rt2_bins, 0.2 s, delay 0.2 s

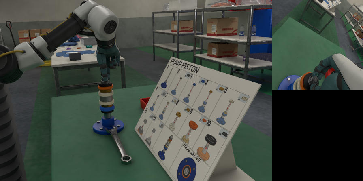R 487 -292 1001, 0 0 -100, 36 93 0, 16, tips 15 31 124, 24 61 125, 6 62 125, -10 40 64, -22 39 58. Base. Camera 241 -1144 1209, 38 88 -29, 91 -40 -4

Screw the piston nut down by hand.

0 128 128 128 127 127 48 254 129 130 127 128 128 128 127 127 127 128 129 126 128 128 127 128 128 128
